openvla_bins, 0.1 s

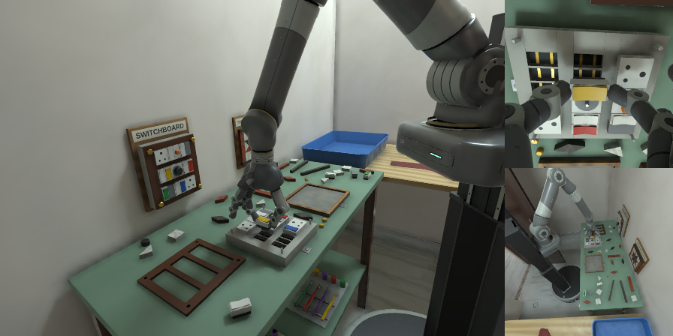R 34 143 747, 4 94 35, -79 -19 58, 39, tips 0 -32 176, 30 94 176, 0 31 178, -30 95 176. Base. Camera 1291, -8 -94 -33

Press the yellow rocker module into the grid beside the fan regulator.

129 131 129 128 128 128 41 128 128 128 128 128 128 128 128 128 128 128 128 128 128 128
